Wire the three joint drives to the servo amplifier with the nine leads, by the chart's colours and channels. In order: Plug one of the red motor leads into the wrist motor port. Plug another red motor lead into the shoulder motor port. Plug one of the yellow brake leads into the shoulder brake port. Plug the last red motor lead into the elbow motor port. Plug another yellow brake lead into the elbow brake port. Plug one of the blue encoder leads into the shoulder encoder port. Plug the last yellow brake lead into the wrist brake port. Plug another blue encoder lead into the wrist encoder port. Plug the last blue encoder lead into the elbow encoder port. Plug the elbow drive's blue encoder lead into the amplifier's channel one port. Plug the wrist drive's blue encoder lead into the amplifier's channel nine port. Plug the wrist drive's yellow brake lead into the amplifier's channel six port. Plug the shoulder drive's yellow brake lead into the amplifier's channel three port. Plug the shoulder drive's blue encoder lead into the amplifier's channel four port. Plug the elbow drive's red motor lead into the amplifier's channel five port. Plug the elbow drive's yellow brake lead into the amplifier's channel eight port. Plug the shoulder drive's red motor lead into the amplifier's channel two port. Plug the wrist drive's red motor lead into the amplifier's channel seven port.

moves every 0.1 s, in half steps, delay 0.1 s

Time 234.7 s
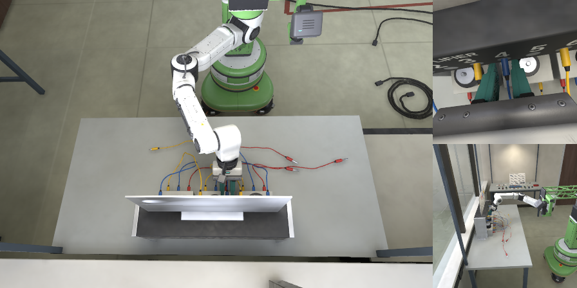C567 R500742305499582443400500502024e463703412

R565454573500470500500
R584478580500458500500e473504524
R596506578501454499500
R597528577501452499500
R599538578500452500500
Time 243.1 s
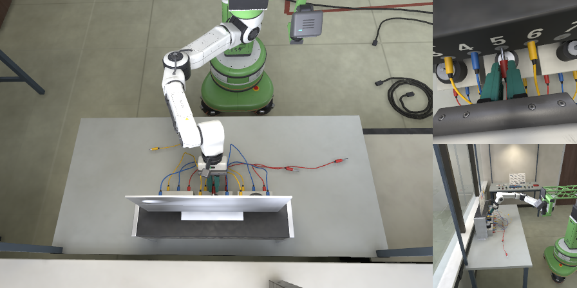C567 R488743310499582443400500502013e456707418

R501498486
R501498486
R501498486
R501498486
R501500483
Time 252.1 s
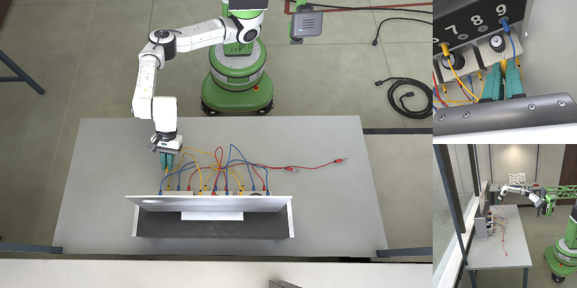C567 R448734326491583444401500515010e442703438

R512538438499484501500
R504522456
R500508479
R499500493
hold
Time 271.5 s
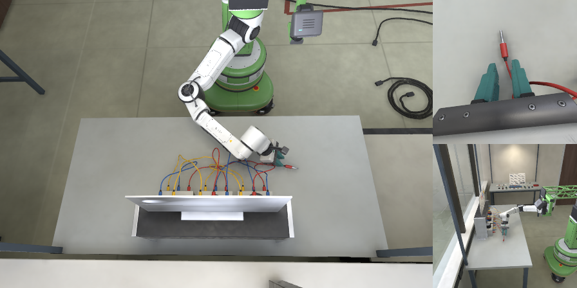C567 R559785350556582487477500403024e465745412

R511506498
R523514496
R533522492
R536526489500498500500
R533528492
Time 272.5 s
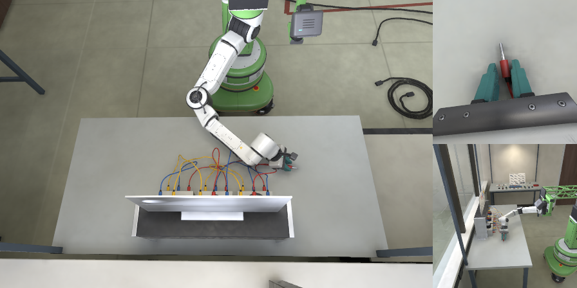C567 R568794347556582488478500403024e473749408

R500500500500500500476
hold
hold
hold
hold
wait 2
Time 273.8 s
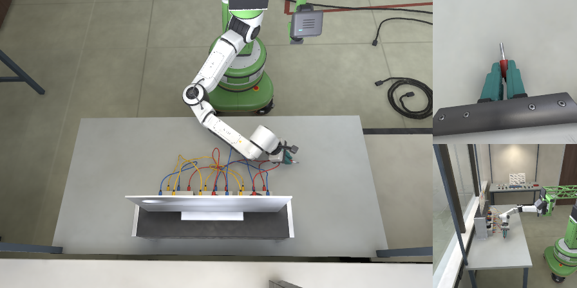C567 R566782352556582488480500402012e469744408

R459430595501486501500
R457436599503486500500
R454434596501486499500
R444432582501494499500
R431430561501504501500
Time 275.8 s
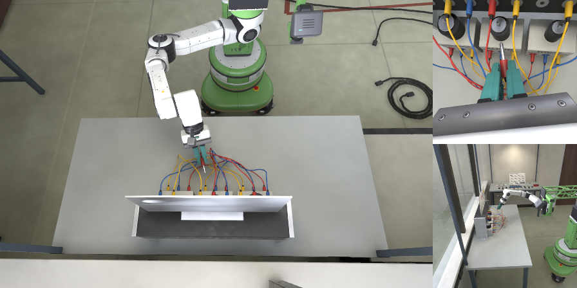C567 R475737333511582444402500481012e439708441

R440528420499532501500
R469524432499518501500
R489518451
R499512474
R501504492
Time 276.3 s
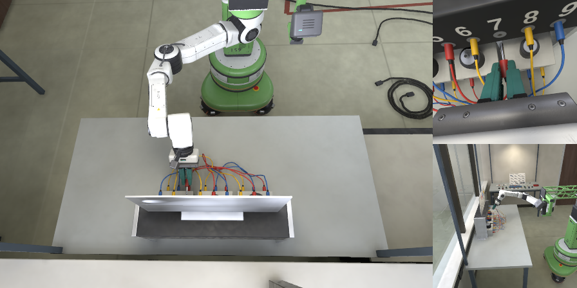C567 R464742316499582443400500501012e446709429

hold
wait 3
R501500499
R500502494
R501504492503502500500
R501502489
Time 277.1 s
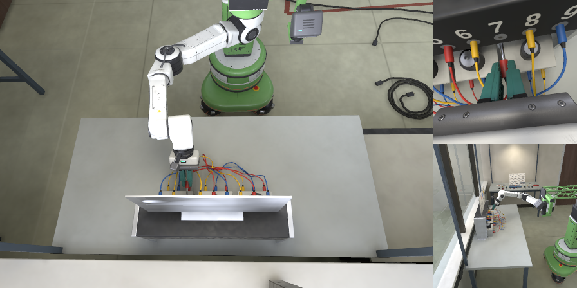C567 R464743315499582443400500501012e447710428

R502500487500500500500
R499500490
R499500490
R499498490
R501498492
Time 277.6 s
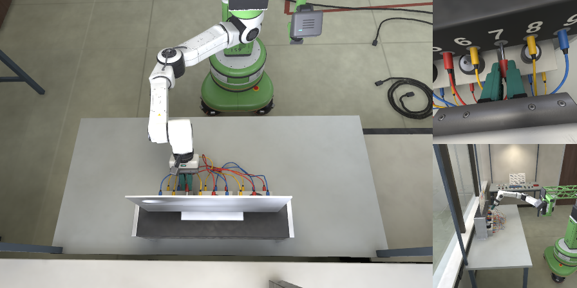C567 R464743312499582443400500502012e449710425

R501500492
R499500493
R501500492
R501498489
R499500487
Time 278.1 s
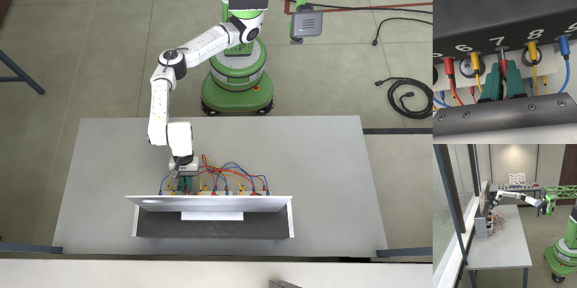C567 R464743310499582443400500502012e451710423

R501500486
R501500486
R501500486
R500500484
R500500482
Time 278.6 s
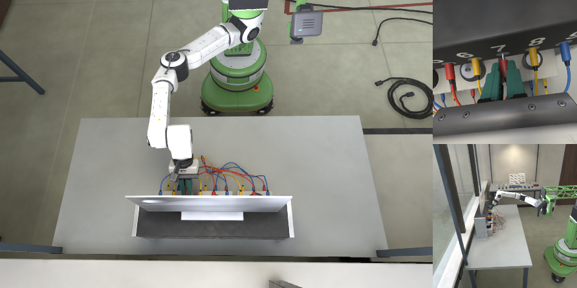C567 R464743308499583444400500502012e453710421

R501500477
R501500480
R501500486
hold
R500500494
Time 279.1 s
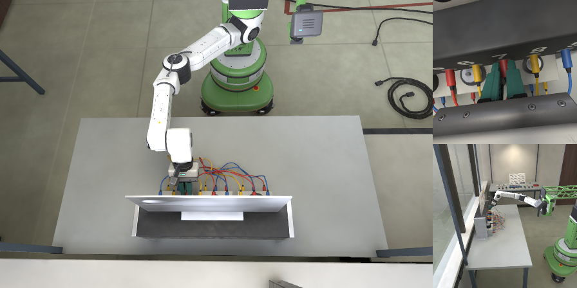C567 R464743305499583444400500502012e455710418

R500500500
R501500501
hold
R501498501
hold
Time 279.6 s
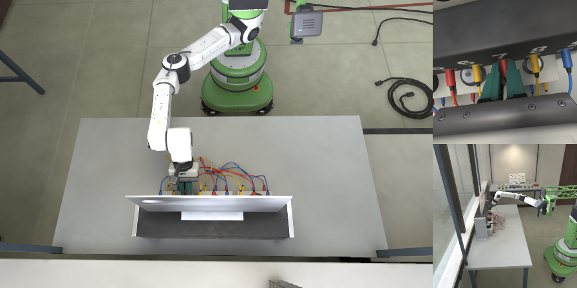C567 R464743305499582443400500502012e454710419

hold
R501498501500500500512
hold
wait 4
R499490508
R500472521
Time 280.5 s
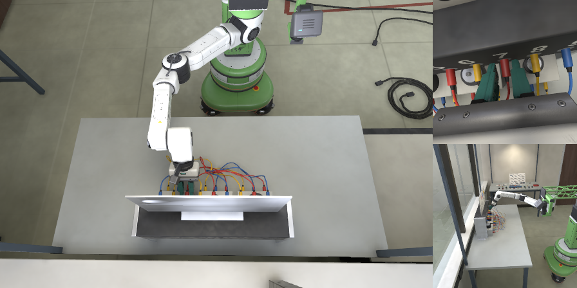C567 R464743305499582443400500502024e454710419

R506446534500500500540
R519424542503500500540
R528412544506498500540
R537408542508498501540
R544408541510498499540
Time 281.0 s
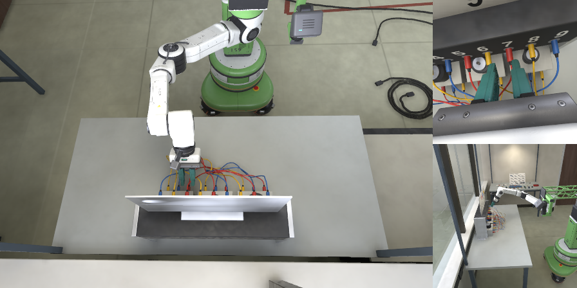C567 R467728314499583444400499502026e452701425

R547406538510498499540
R546406537510498499540
R546408537508498501540
R543412537507498499532
R539418535507498499500
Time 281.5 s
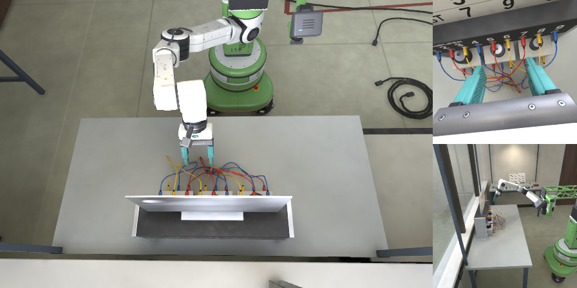C567 R479703324500587451400499500071e458685425

R532434527507498499500e528474489
R524454518e521488484
R512476511503500500500
R505488506
R501496501
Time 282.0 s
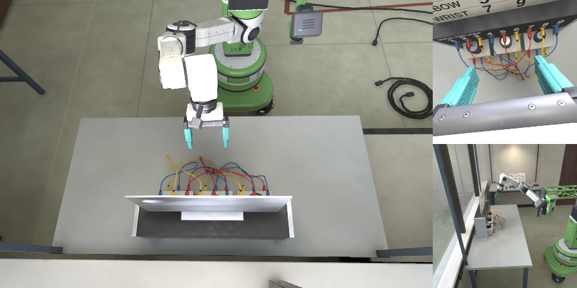C567 R487688331501590455400500499094e464678424

hold
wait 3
R499500501
hold
hold
R500500500
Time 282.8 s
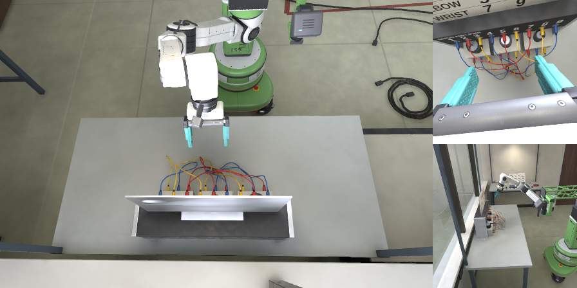C567 R487687331501590456400500499094e464678424

hold
hold
hold
hold
hold
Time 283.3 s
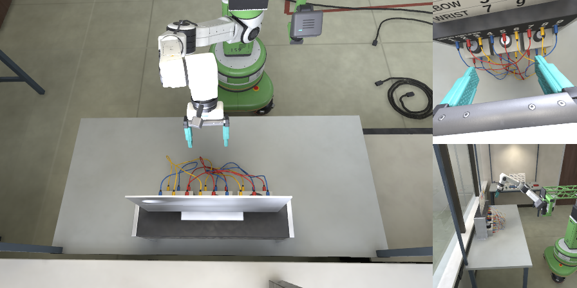C567 R487688331501590456400500499094e464678424

done
